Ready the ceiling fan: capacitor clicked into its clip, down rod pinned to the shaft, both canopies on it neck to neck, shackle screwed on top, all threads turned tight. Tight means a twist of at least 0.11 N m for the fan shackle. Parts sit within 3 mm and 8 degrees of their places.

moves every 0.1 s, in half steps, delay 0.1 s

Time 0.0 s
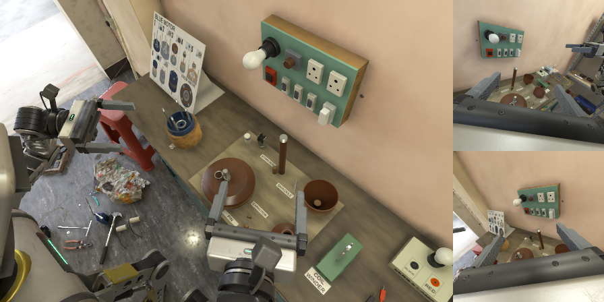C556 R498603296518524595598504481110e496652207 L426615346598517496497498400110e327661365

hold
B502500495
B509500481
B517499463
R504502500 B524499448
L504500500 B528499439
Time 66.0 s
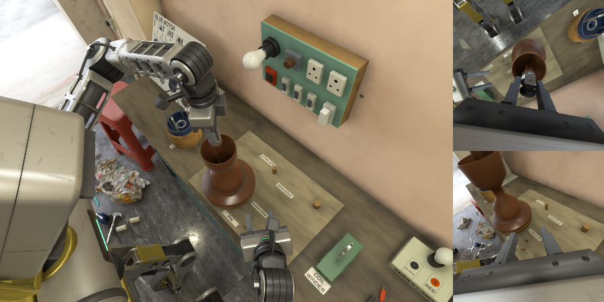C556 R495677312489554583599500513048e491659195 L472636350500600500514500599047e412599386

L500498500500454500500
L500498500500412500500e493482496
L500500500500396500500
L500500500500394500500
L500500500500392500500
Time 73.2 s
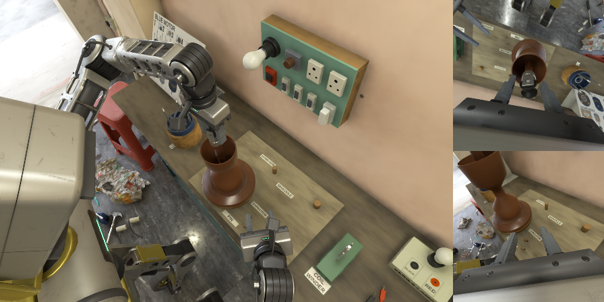C556 R495677312489554583599500513048e492659195 L472636350500600500422500562051e411597386

L500500500500392500500e494480494
L500500500500394500500
L500500500500394500500
L500500500500392500500e492480493
L500500500500392500500
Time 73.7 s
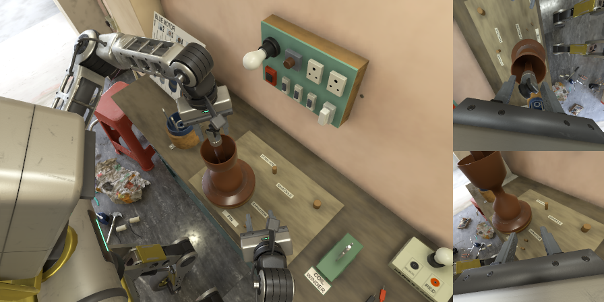C556 R495677312489554583599500513048e492659195 L472636350500600500405500469051e409593384

L500498500500394500500
L500500500500394500500e491478492
L500500500500394500500
L501500498501392498500
L500500500501392498500
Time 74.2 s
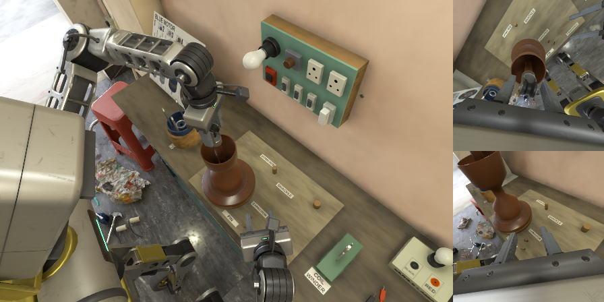C556 R495677312489554583599500513048e492659195 L472636350500600500474500403051e407587382

L500500500500394500500e491476488
L500500500500394500500
L500500500500392500500
L500500500500394500500
L500500500500394500500e493474481
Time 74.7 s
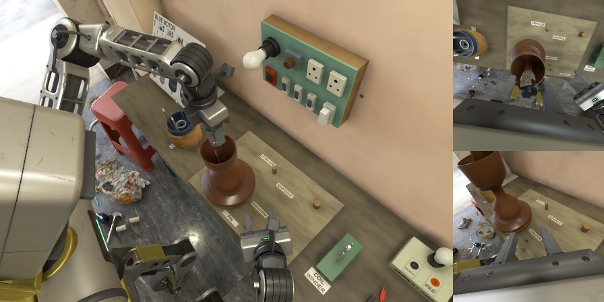C556 R495677312489554583599500513048e492659195 L472636350500600500567500426051e406581379

L500500500500392500500
L500498500500392500500
L500500500500394500500
L500500500500394500500e494472475
L498500499500394500500
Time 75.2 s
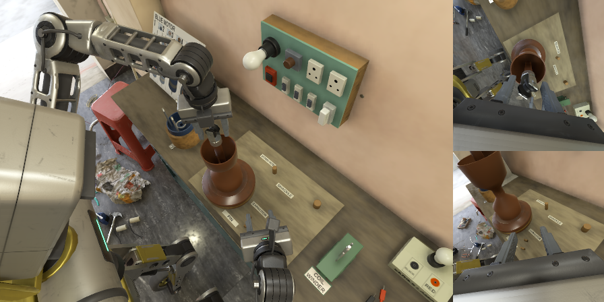C556 R495677312489554583599500513048e492659195 L472636350500600500599500515051e404575374

L500500500500394500500
L500500500500398500460
L500500500500426500460
L500500500500456500460
L500500500500480500490
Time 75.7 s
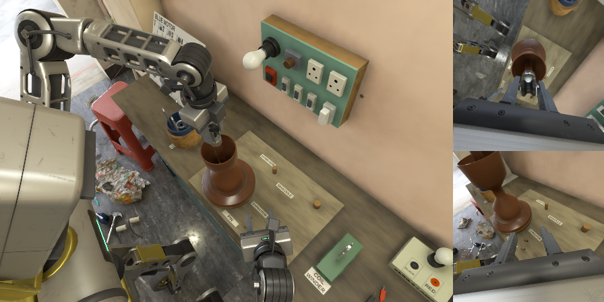C556 R495677312489554583599500513048e492659195 L472636350500600500555500583035e403568367

L500500500500494500490
L500500500500500500490
hold
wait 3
L500500500500546500500
L500500500500592500500
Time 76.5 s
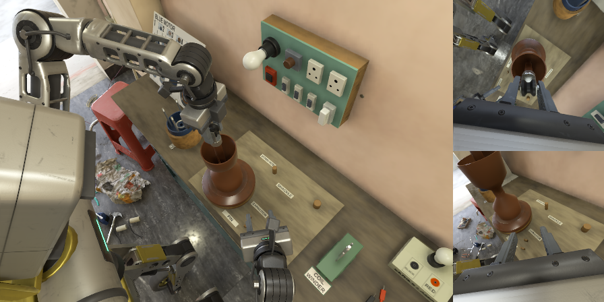C556 R495677312489554583599500513048e492659195 L472636350500600500554500584034e403568366

L500500500500608500500
L500500500500608500500e504524524
L500500500500610500500
L500500500500610500500
L500500500500610500500
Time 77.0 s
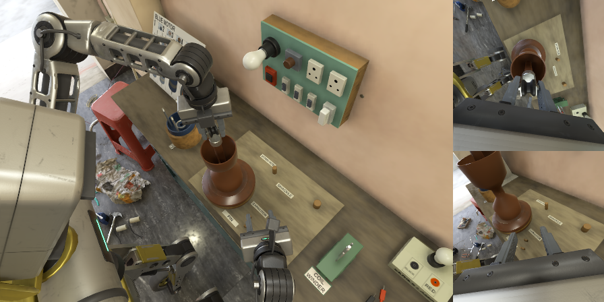C556 R495677312489554583599500513048e492659195 L472636350500600500600500500034e404574373

L500500500500608500500
L500500500500608500500e507520516
L500500500500610500500
L500500500500610500500
L500500500500610500500
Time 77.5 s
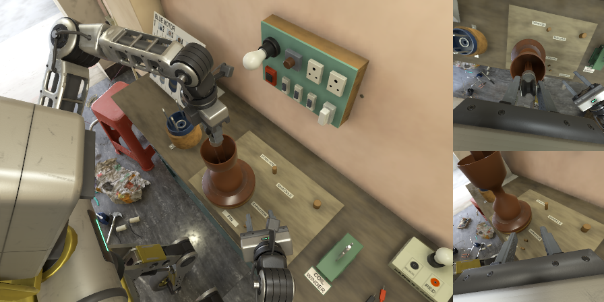C556 R495677312489554583599500513048e492659195 L472636350500600500553500415034e406581379

L500500500500610500500
L500500500500610500500e504518509
L500500500500608500500
L500500500500608500500
L500500500500610500500
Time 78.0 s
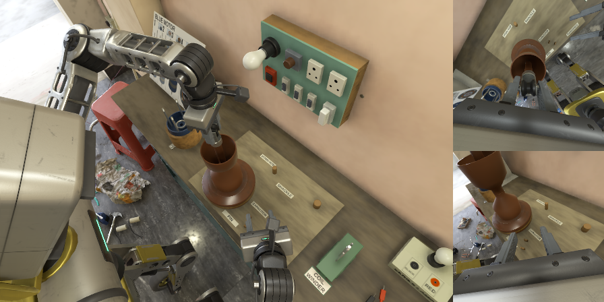C556 R495677312489554583599500513048e492659195 L472636350500600500456500410034e408587382

L500500500498610499500e505518508
L500500500500610500500
L501500498500610500500
L500500500500610500500
L500500500498610499500
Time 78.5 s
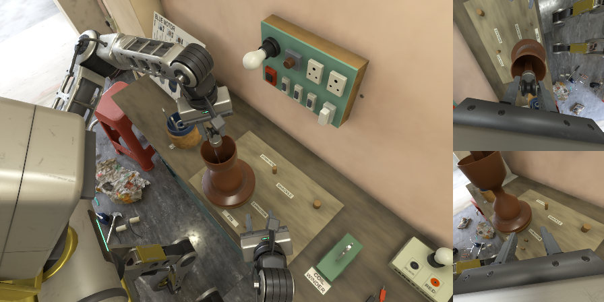C556 R495677312489554583599500513048e492659195 L472636350500600500400500490034e410593384

L500500500498610499500e504514505
L501500498500610500500
L501500498500610500500
L500500500500608500500
L500500500498608499500e505514503
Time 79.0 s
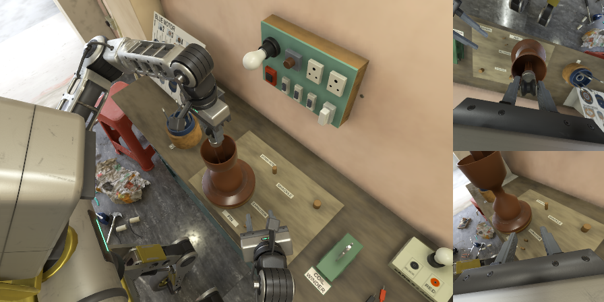C556 R495677312489554583599500513048e492659195 L472637350500600500439500579034e411598386

L500500500500602500517
L500500500500562500500
L500500500500510500500
L500500500500452500500
L500500500500410500500
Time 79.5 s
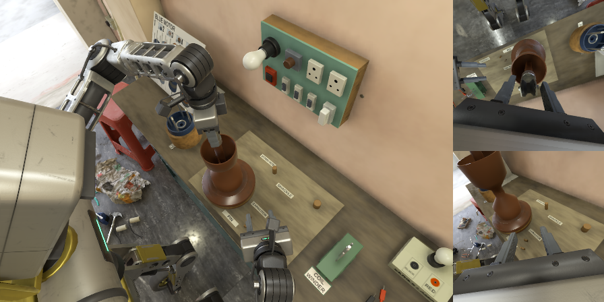C556 R495677312489554583599500513048e492659195 L472637350500600500485500599051e412601386

L500500500500392500500e493480496
L500500500500390500500
L500500500498388499500
L500500500498388499500
L500500500500390500500e491478495
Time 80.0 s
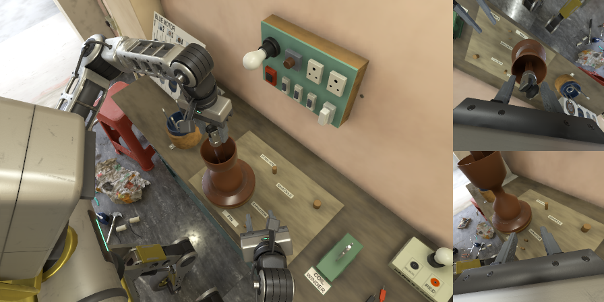C556 R495677312489554583599500513048e492659195 L472637350500600500409500541051e411597385

L500500500500390500500
L500500500500388500500
L500500500500388500500
L500500500500390500500e492476490
L500498500500390500500
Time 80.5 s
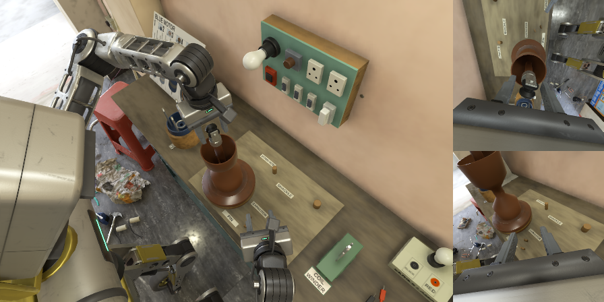C556 R495677312489554583599500513048e492659195 L472637350500600500418500443051e409592384

L500498500500388500500
L500500500500388500500
L500502500500390500500
L501500498500390500500e492474486
L500500500500388500500
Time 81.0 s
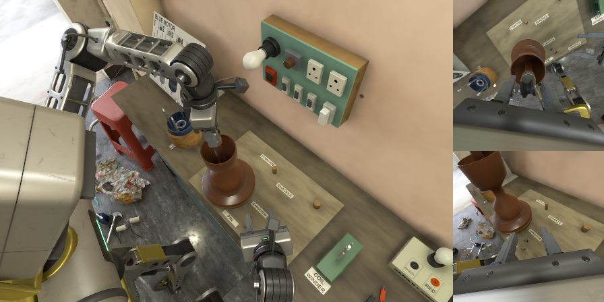C556 R495677312489554583599500513048e492659195 L472637350500600500506500400051e407586382

L500498500500388500500
L498500499500390500500
L500500500500394500460e494474482
L500500500500422500460
L500500500500456500466
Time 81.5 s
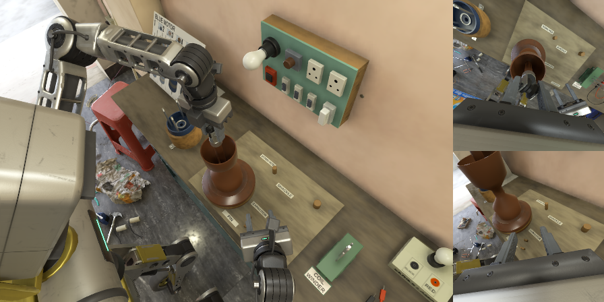C556 R495677312489554583599500513048e492659195 L472637350500600500587500450034e405580378

L500500500500482500500
hold
hold
L500500500500546500500
L500502500500592500500
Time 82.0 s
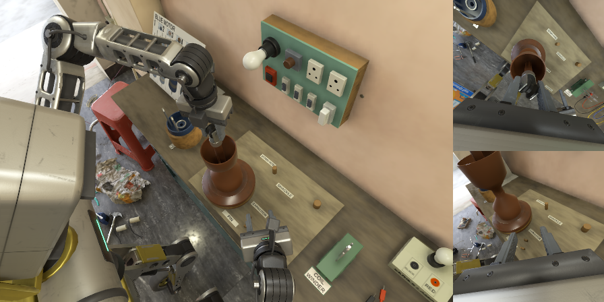C556 R495677312489554583599500513048e492659195 L472637350500600500591500458033e405578377

L500504500500612500500
L500506500500606500500e505522515
L500508500500576500500
L500508500500542500500
L500508500500518500500
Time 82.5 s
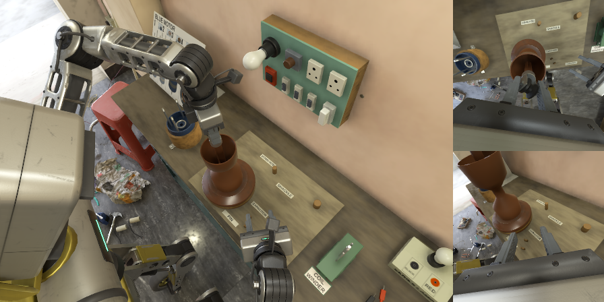C556 R495677311489554583599500513048e492659195 L472637350500600500530500405033e406583380

hold
hold
L502504501500498500500
L502500501500488500500
L500500500500460500500
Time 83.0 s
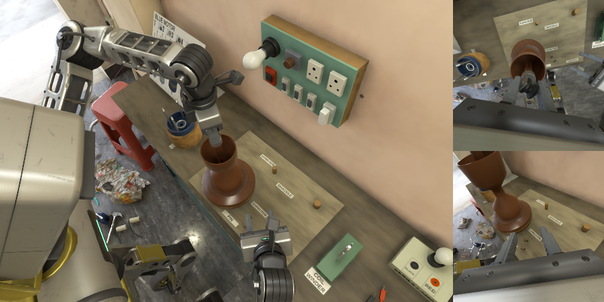C556 R495677312489554583599500513048e492659195 L472637350500600500528500404033e406584381

L500498500500436500500
L500498500500450500500
hold
hold
hold
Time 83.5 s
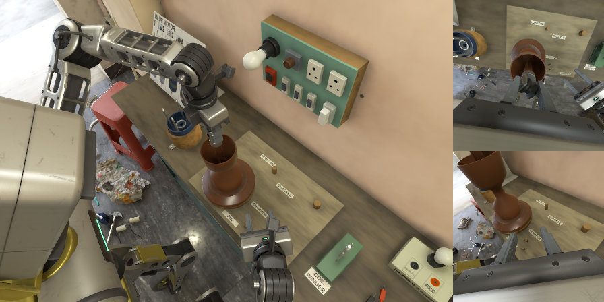C556 R495677312489554583599500513048e492659195 L472637350500600500558500419033e406582380

hold
hold
hold
hold
L500496500500500500519
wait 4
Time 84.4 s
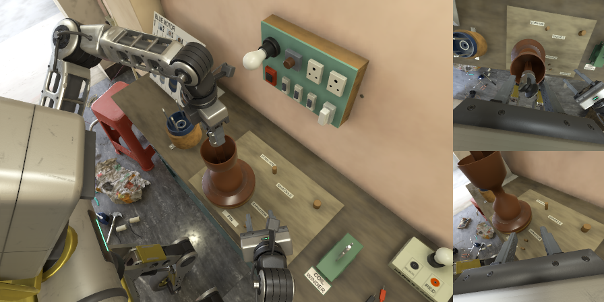C556 R495677312489554583599500513048e492659195 L472636350500600500558500419052e406582379

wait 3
L500502500
hold
L500502500
hold
hold
L500484500
L500464500
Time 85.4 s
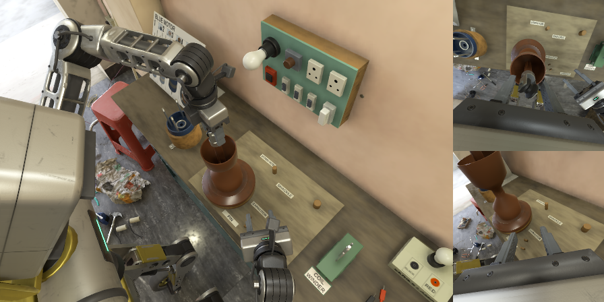C556 R495677312489554583599500513048e492659195 L472636350500600500558500419052e406582379

L498448499
L497446501501500498500
L485454505502500492500e472478497
L466464510504500486500
L442476519506500478500
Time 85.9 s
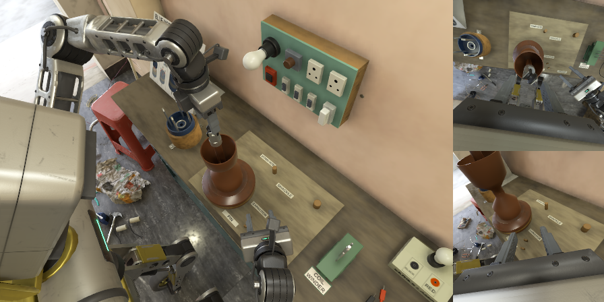C556 R496677312489554583599500513048e492659195 L469624350504600501558499418052e403578378

L424484524507500474500
L424490524507500474500
L435494519506500478500
L455496512505500484500
L470498510502500489500
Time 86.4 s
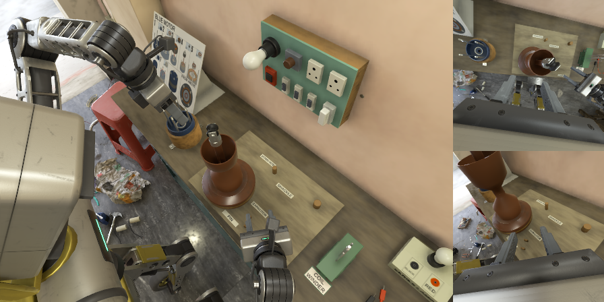C556 R495677312489554583599500513048e492659195 L452620356526596507557491418052e378581386

L485498505
hold
hold
hold
hold
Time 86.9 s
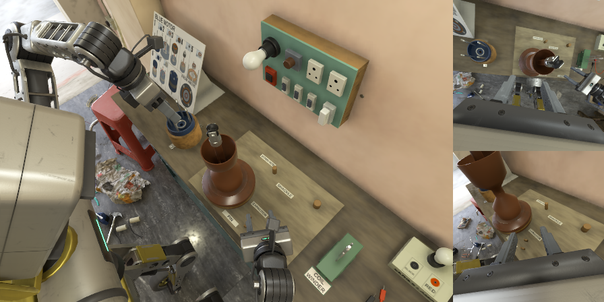C556 R495677312489554583599500513048e492659195 L449620357529595507556489418052e372583388

hold
hold
hold
hold
hold
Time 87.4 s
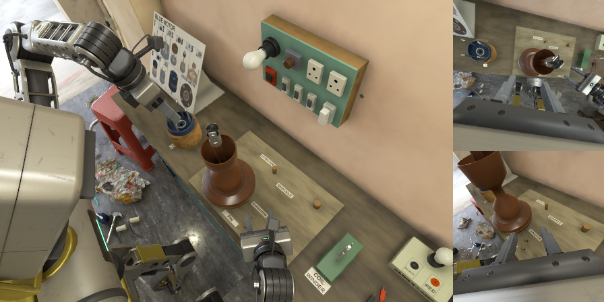C556 R495677312489554583599500513048e492659195 L449620357529596507556489418052e372583388

hold
hold
hold
hold
hold
